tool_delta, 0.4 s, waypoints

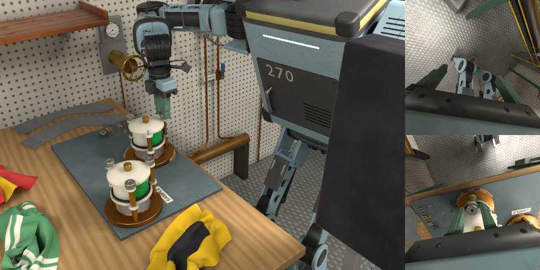R -137 537 1055, 0 100 0, 60 0 -80, 34. L 369 779 803, -26 95 15, -88 -30 37, 110. Base. Camera 1487, -1 51 86, 100 3 0

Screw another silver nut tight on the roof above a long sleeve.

R500500500499500515486 L500500500 B500500500
